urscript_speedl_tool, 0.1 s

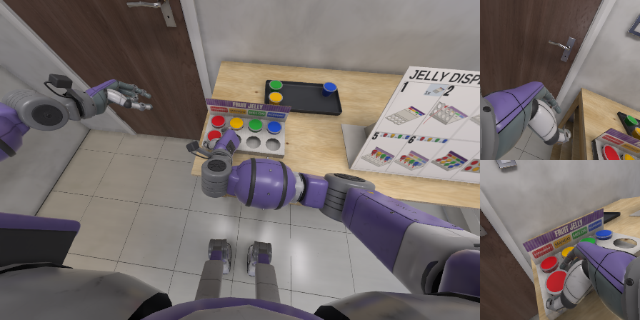R -84 463 309, -52 64 57, 74 0 67, 42, tips 15 7 124, 15 84 125, 7 44 73, -10 40 65. L -283 362 371, 76 61 22, 34 -8 -94, 22, tips 15 -21 124, 15 -73 125, 7 -43 74, -10 -41 66. Base. Head 3 65. Camera 504, 0 90 43, 100 0 0

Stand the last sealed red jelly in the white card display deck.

speedl(in_tool([-0.004, 0.003, -0.006, 0.00, 0.00, 0.00]), a=5) # right
rq_move(143) # right
set_thumb([0.011, -0.006, 0.000]) # right
set_index([-0.003, 0.020, 0.000]) # right
set_middle([0.000, 0.000, 0.000]) # right
set_ring([0.000, 0.000, 0.000]) # right
speedl(in_tool([0.000, 0.000, 0.000, 0.00, 0.00, 0.00]), a=5) # left
rq_move(195) # left
set_thumb([0.000, 0.000, 0.000]) # left
set_index([0.000, 0.000, 0.000]) # left
set_middle([0.000, 0.000, 0.000]) # left
set_ring([0.000, 0.000, 0.000]) # left
set_base([0.000, 0.000, 0.00])
set_head([0.00, 0.00])
